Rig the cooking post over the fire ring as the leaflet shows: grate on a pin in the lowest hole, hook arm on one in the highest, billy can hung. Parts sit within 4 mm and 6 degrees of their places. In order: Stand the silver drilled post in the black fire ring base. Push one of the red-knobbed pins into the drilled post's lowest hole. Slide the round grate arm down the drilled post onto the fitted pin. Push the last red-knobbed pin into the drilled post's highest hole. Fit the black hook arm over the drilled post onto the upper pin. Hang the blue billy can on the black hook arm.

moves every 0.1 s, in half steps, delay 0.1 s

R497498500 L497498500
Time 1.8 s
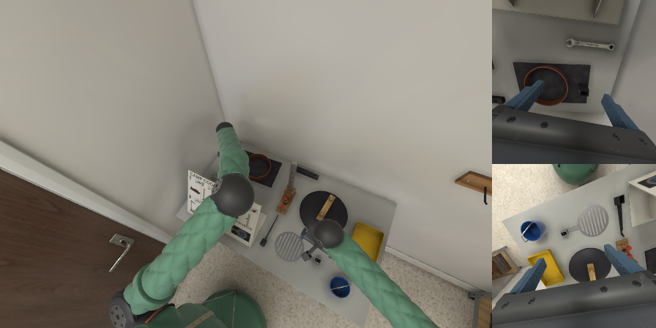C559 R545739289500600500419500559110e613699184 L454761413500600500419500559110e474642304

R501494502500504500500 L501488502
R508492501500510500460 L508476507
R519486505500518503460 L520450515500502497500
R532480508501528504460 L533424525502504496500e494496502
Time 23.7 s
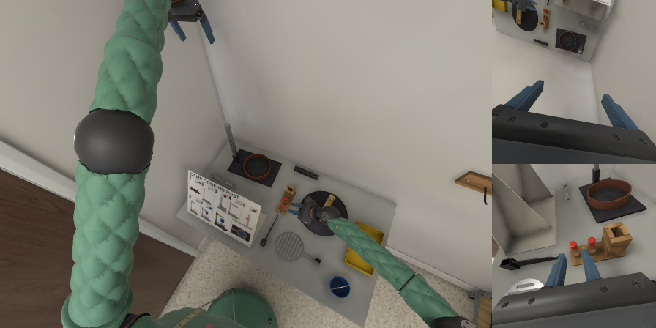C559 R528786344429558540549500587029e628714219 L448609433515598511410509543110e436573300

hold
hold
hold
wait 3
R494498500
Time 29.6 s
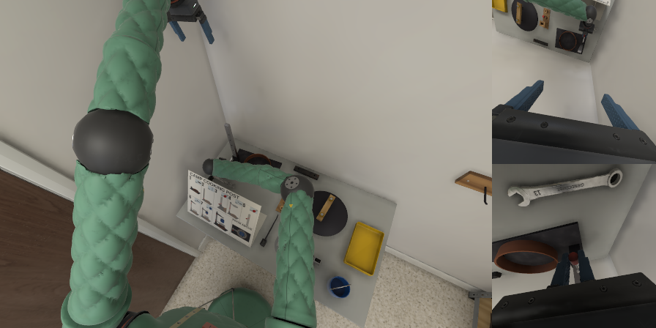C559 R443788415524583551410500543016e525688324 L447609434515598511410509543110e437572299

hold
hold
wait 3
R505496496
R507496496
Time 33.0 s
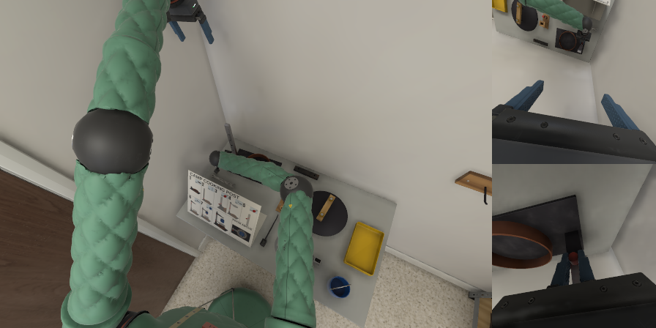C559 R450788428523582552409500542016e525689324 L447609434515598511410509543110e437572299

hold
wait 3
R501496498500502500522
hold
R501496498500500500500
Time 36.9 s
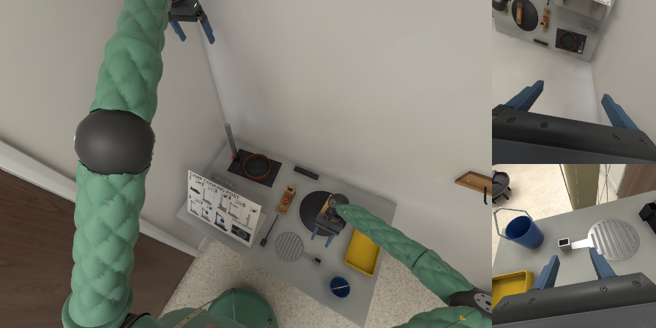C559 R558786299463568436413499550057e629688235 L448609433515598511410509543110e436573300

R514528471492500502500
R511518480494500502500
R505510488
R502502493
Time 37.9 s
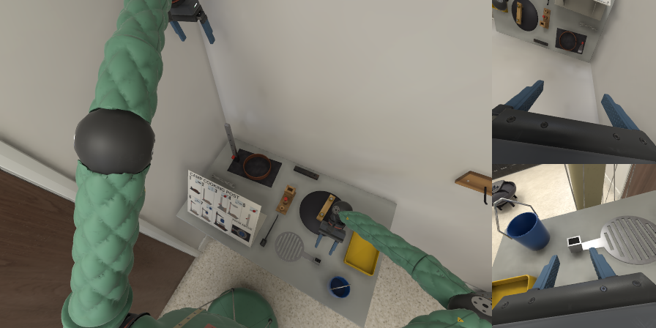C559 R562793293462563432413500550057e630691233 L448609433515598511410509543110e437572300

hold
R494496500
hold
hold
R498498499
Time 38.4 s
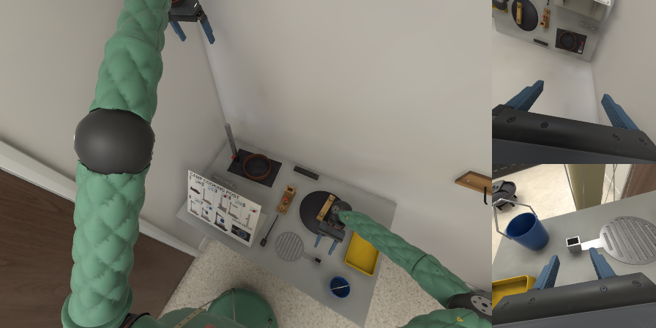C559 R561793293462563432413500549057e629691233 L448609433515598511410509543110e437572300

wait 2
R493504492
R488514481
R479528465
R473538454
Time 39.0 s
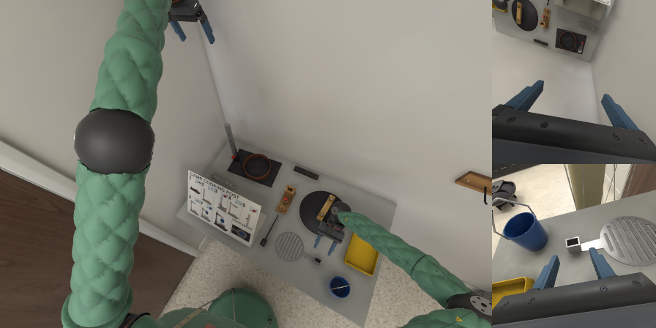C559 R560794292462563432413500549057e629692233 L448609433515598511410509543110e437572300

R472540450
R475534458e495516506
R483524472
R489512485
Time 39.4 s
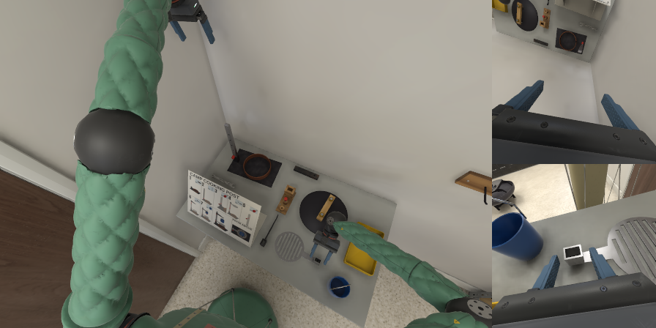C559 R555803282462563432413500549057e629696231 L448608433515598511410509543110e437572300

R493504492
hold
hold
R499496498500500500460
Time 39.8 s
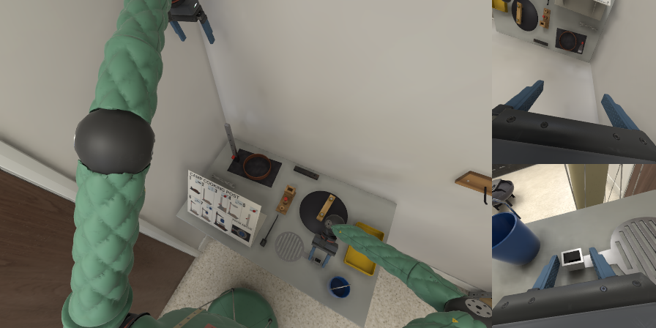C559 R554805281462563432413500549057e629696230 L448609433515598511410509543110e437572300

R499496498500500500460
R498496499500500500460
R498496499500500500463
hold
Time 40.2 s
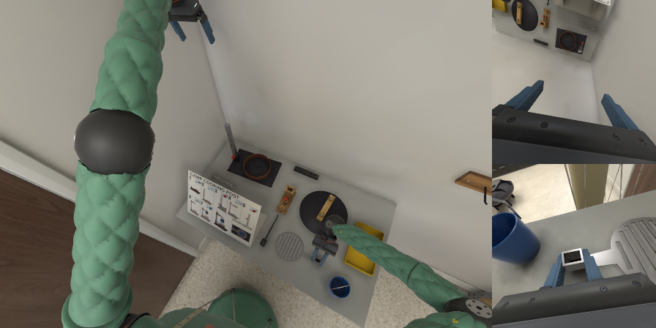C559 R554805280462563432413500550032e629696230 L448609433515598511410509543110e437572300

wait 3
R498488499
R496476499
R493454504501502502500
R486434508501508502500
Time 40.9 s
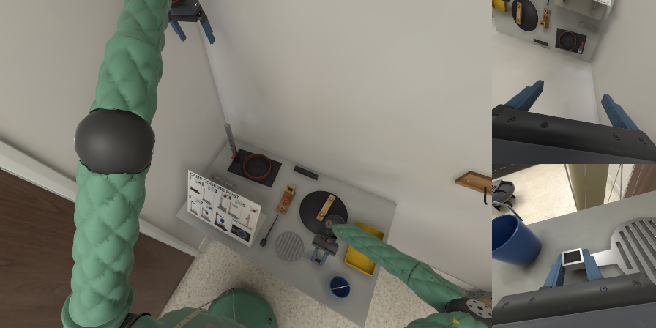C559 R554802280462563432413501550032e630694229 L448609433515598511410509543110e436572300

R468416520501518502500
R453410531501528502500e506478492
R439410546501536504500e504478499
R429416555501544504500e501482504
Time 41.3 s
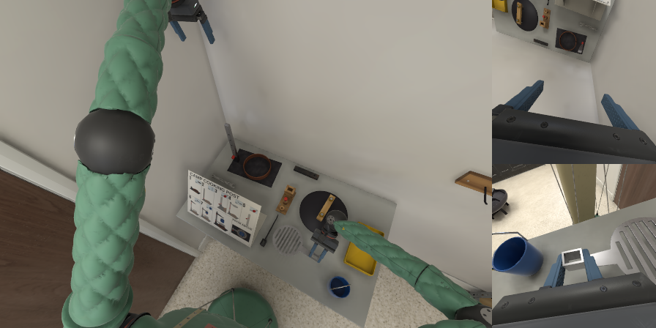C559 R547786286453563439422501562032e632689226 L448608433515598511410509543110e436572300

R425424562501548502500
R424430567501548502500
R425432569503548503500
R427432570503550503500e497494511
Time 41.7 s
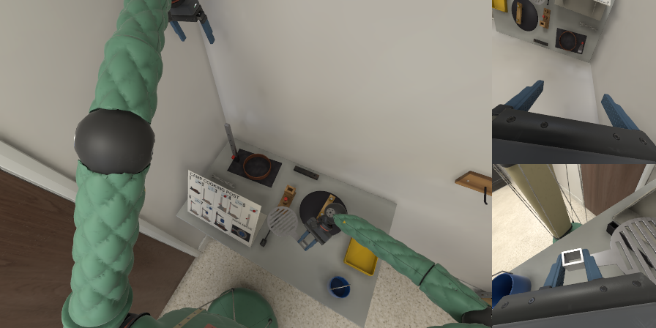C559 R534773297437563455443502582032e632686225 L448609433515598511410509543110e436573300

R430434573503550503500e496486520
R430432578502550501500
R432436579502550501500
R433434583502550501500
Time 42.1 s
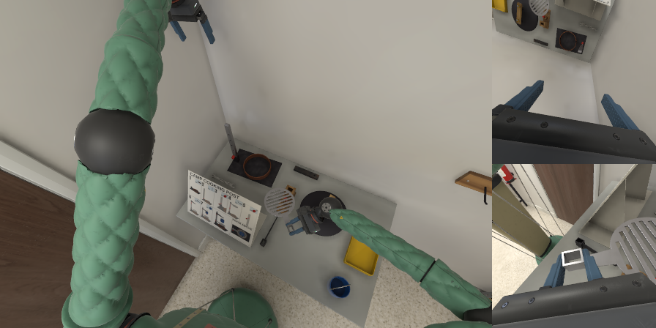C559 R520760313425563480476501597032e632683228 L448609433515598511410509543110e437572300

R436434584502550501500
R438434586504550501500e483470553
R442438584504548501500e482458558
R442438584504546501500e475446570
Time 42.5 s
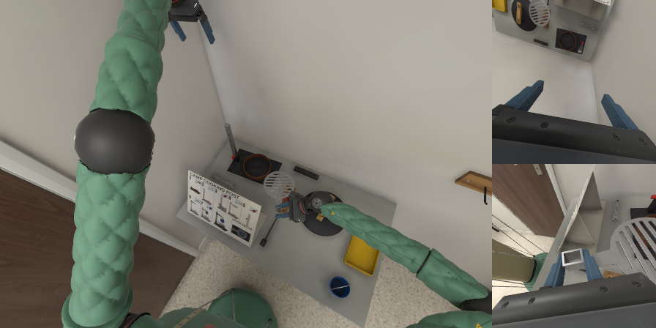C559 R506746332423563512516502599032e629674238 L448609433515598511410509543110e437572300

R448444578504542501500e470436572
R452446577504542499500
R458452567504536499500
R461458558504530499500e458430567
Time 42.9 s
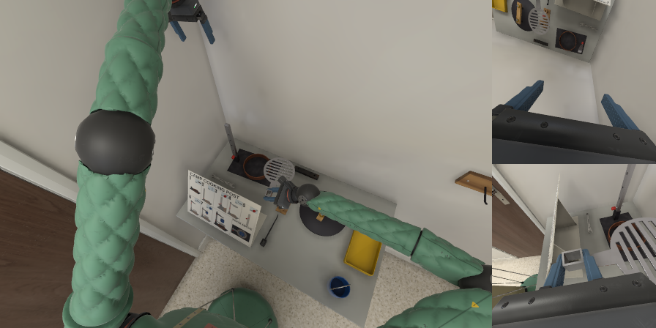C559 R497737347429563532543502590032e625662249 L448609433515598511410509543110e436573300

R466464552504528499500e468474554
R467462556504530499500e471506550
R465462563504534499500
R461458570504536499500
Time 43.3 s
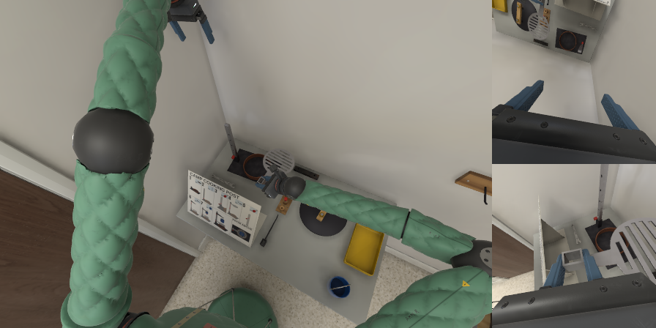C559 R490729359438563547561502579032e618652260 L448609433515598511410509543110e437572299

R456454582504540499500
R452452590503544497500e444532584
R449452593501546498500e432520592
R449452595504546499500e418510596
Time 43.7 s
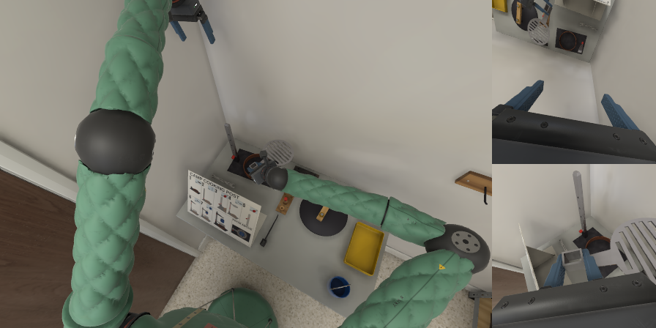C559 R483721375454563562581502559032e610660273 L448609433515598511410509543110e437572300

R450454597504548499500
R452456596503548497500
R452460596503548497500e391500596
R452466598503550497500e378476593
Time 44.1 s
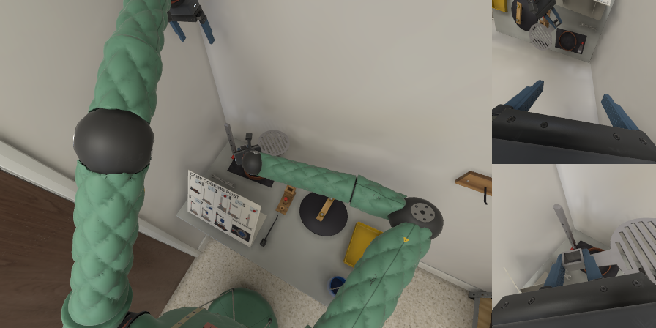C559 R473713395477563574596502528032e593661291 L448609433515598511410509543110e437572299

R451470599501550498500e367474591
R450474597501550496500e360482584
R452480590501546496500
R453486585503546495500
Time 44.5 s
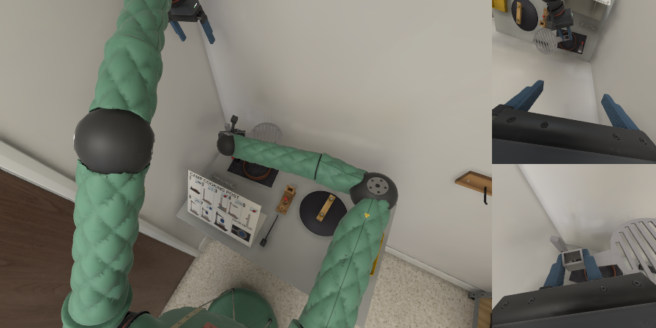C559 R463707418507563577599502489032e562655312 L448609434515598511410509543110e437572299

R461492572501540496500
R469494555501532496500
R479496540501522498500
R485496526501516498500
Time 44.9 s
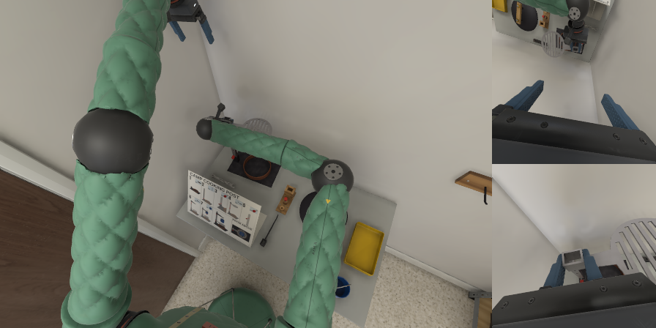C559 R456706431526563573594501465032e545656319 L447609434515598511410509543110e437572299

R494496514501510498500
R497494505
R500496500499502496500
R499496498499502496500
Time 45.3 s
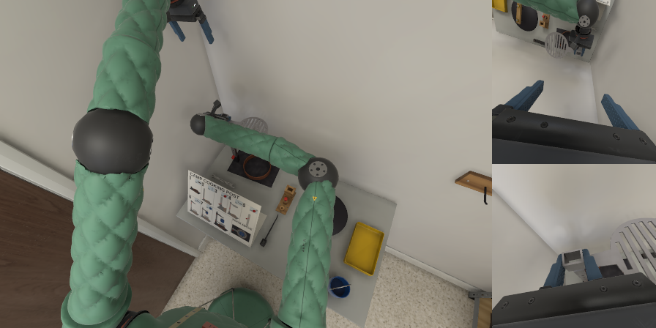C559 R454707436532563571591502458032e538657322 L447609434515598511410509543110e437572299

hold
hold
R503494495499500496500
R503494495
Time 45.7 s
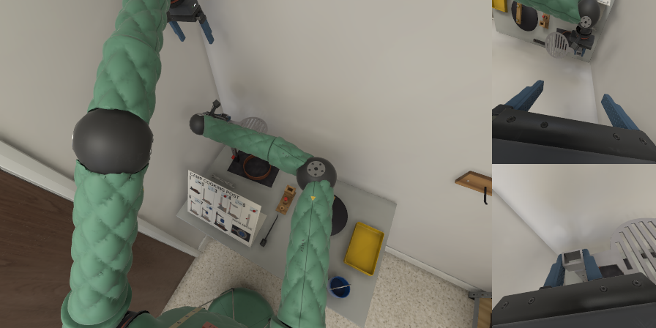C559 R453707436533563571590501457032e537657322 L447609434515598511410509543110e437572299

hold
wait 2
R505494494
hold
hold
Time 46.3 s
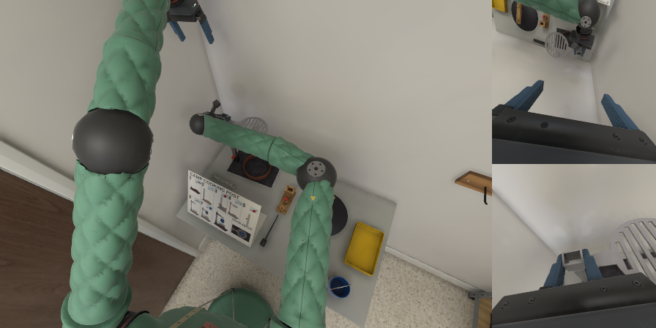C559 R454707436533563571590500457032e537657322 L447609434515598511410509543110e437572299

hold
R501498496
R501504496
R501512498499500496500
R501518498
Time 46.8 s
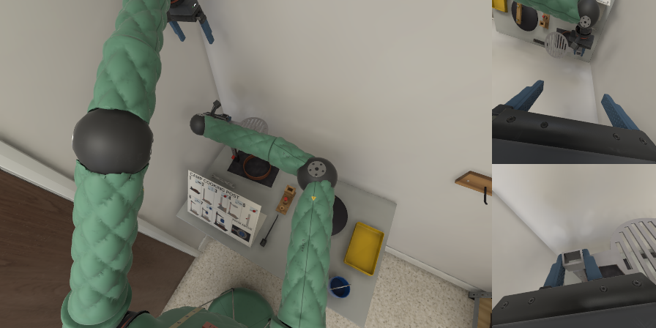C559 R454707436533563571590500457032e537657322 L447609434515598511410509543110e437572299

R501520496
R503522495
R503524495e489520503
R503532495e489526503
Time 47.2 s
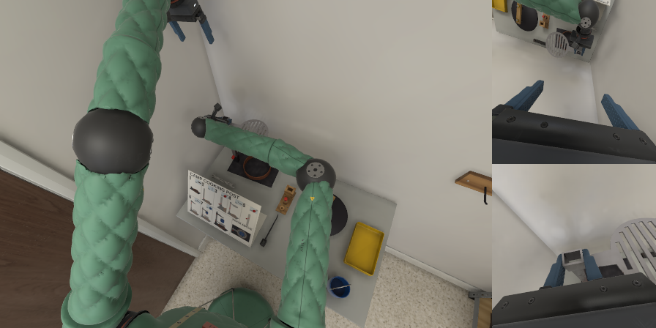C559 R454712436534563570590500457032e537660322 L447609434515598511410509543110e437572299

R501548496e487538504
R501570496e485552505
R501586496e481560506 Le493524538
R501590498e480562504
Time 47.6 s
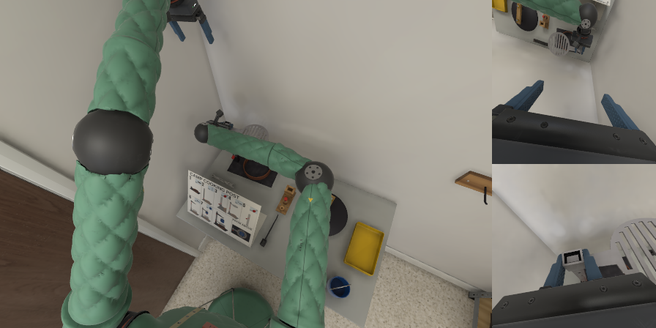C559 R454726436533563570590500457032e536668323 L447609433515598511410509543110e437573299

R501588498e476560505 Le492518536
R500594494e474566504
R500592494e475566501
R501586496e475562499
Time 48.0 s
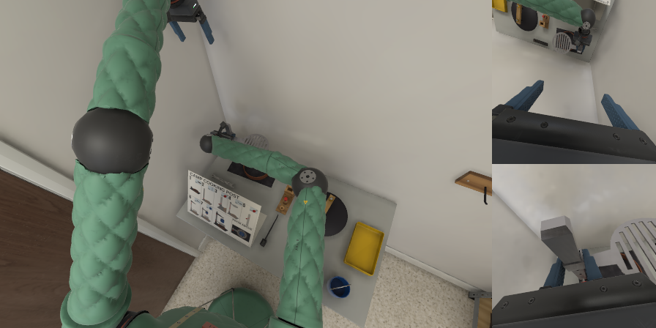C559 R454746436533563571590500457032e533679323 L447609434515598511410509543110e437572299

R500590494e472564498
R503592495e466566500
R501590496e464564498
R501586496e463564496
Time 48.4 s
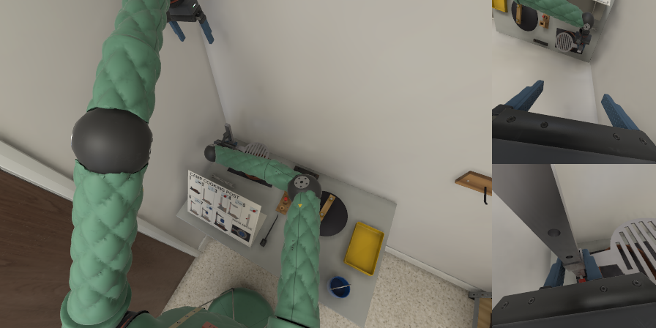C559 R454763436533563571590500457032e531688323 L447609434515598511410509543110e437572299

R501572496e465554496
R503552495
R503530495
R503512495
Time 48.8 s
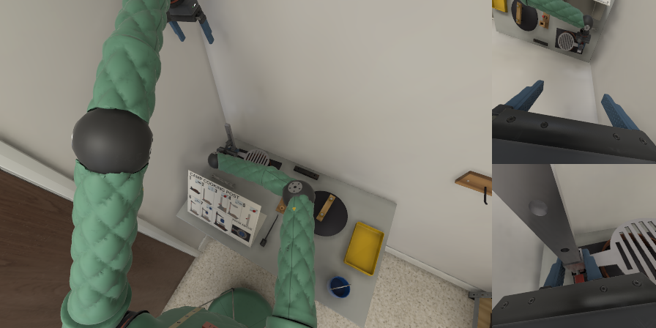C559 R454780436533563570590500457032e527698322 L447609434515598511410509543110e437572299

hold
hold
hold
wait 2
R501496498500500500522
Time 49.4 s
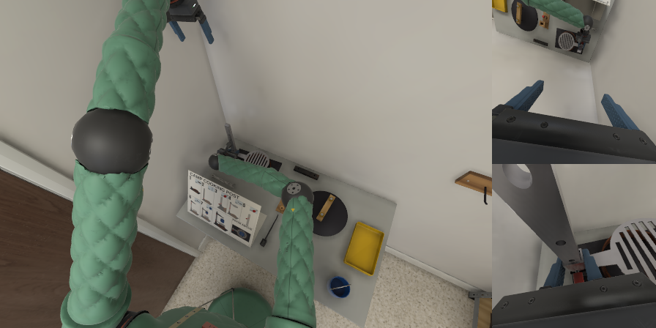C559 R454782436533563571590500457032e526698322 L447609434515598511410509543110e437572299

hold
hold
R503496495
hold
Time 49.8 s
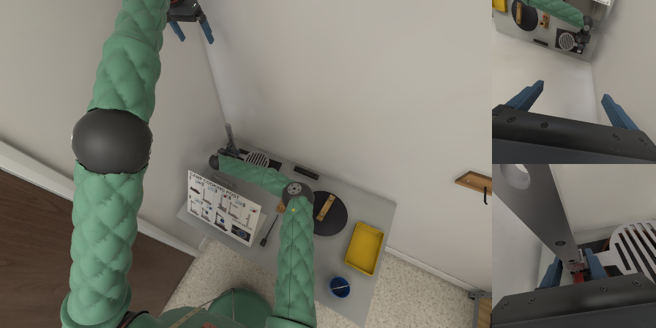C559 R454782436533563571590501457053e527698322 L447609433515598511410509543110e437572299

hold
R498492494
R496486487
R489472470
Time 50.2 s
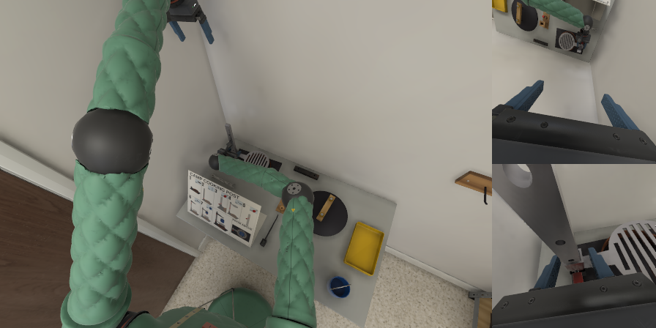C559 R454781435534563570590500457054e527698322 L447609434515598511410509543110e437572299

R481456451
R489446436494500502500
R511446428483502507500e550472493
R547462429471502513484e573476486
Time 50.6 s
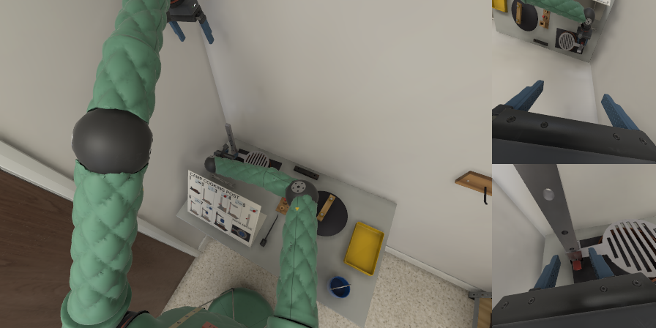C559 R451774427533564570591500458054e531694322 L447609434516598511410509543110e437572299

R583484435460504519500e594490473
R612504437452504521500e608506463
R618516435453504523500e609516454
R618522427453504523500e606520449
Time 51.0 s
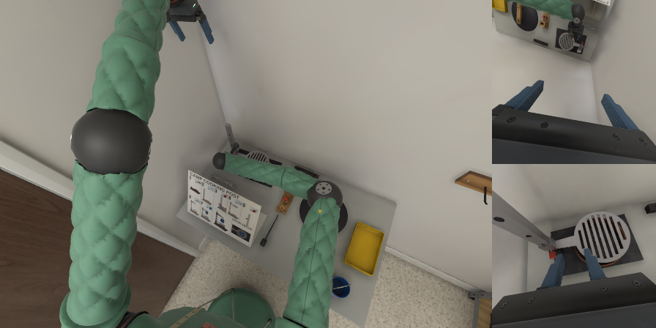C559 R465770413526582551590499456038e551689317 L447609433515598511410509543110e437572299

R614522420454504522500e602520444
R609518413456504522500
R606516407460504520500
R599516405464504519500
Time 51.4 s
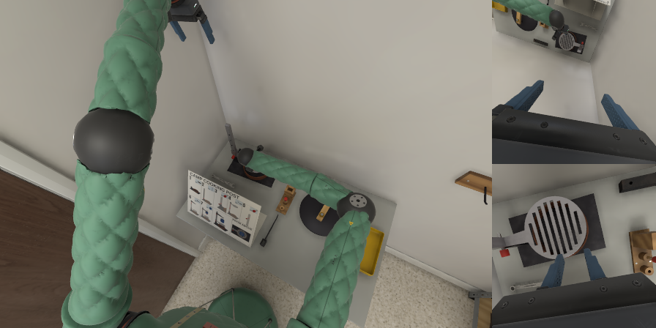C559 R489775397513597522589499454038e574691304 L448609434515598511410509543110e437572299

R600518401464504519500
R594516405466502519500
R588514411467502516500e561516440
R577510422473502514500
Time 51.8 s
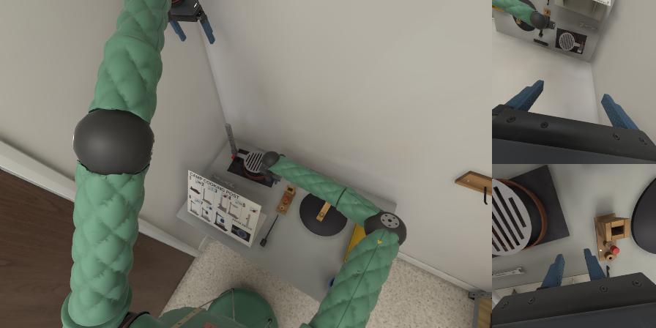C559 R511779376498600495588500452038e597695286 L448609433515598511410509543110e437572299

R566506436479502513500
R550506451484502509500
R534502467487502506500
R519500480
